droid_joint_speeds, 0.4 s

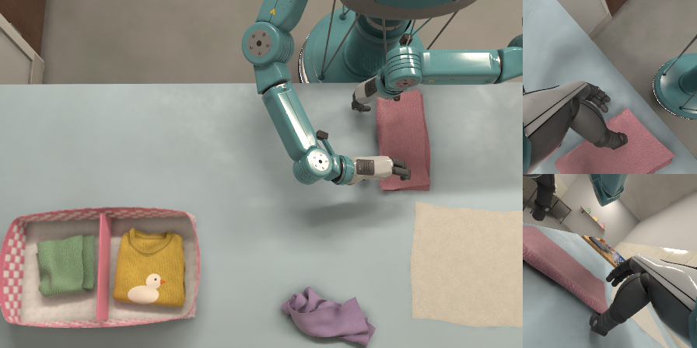R joints 64 29 -59 60 124 -64 -85, 568 -85 825, 1 49 -87, 3 87 49, 68, tips 15 -1 121, 21 82 125, 4 83 125. L joints 80 -5 -86 85 69 -86 1, 385 -88 827, -2 49 -87, -3 87 49, 66, tips 15 -11 124, 21 -101 123, 4 -83 125. Torso joints 242. Base. Camera 858 -382 2042, -23 0 -97, 1 100 0

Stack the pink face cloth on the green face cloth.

[0.18, 0.27, -0.22, 0.61, -0.37, 0.35, 0.80, 0.40, 0.000, 0.016, 0.004, 0.000, 0.000, 0.000, 0.000, 0.000, 0.000, -0.01, 0.32, 0.18, 0.38, -0.02, 0.18, 0.28, 0.41, 0.000, 0.000, 0.000, 0.000, 0.042, 0.004, 0.000, 0.000, 0.000, -0.002, 0.000, 0.000, 0.000]
